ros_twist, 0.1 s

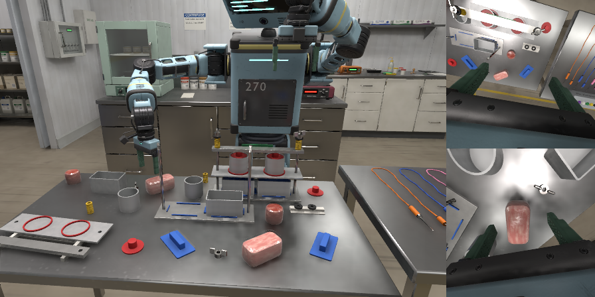R 434 -471 110, 0 0 -100, -61 -79 0, 92. L 495 56 503, 0 0 -100, 0 100 0, 110. Base. Camera 1467 -91 587, -93 -8 -35, -8 100 0

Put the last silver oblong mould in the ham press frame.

right_twist: {linear: {x: 0.002, y: -0.060, z: 0.011}, angular: {x: 0.00, y: 0.00, z: -0.35}}
right_gripper: {position: 0.092}
left_twist: {linear: {x: 0.000, y: 0.000, z: 0.000}, angular: {x: 0.00, y: 0.00, z: 0.00}}
left_gripper: {position: 0.110}
cmd_vel: {linear: {x: 0.000, y: 0.000}, angular: {z: 0.00}}
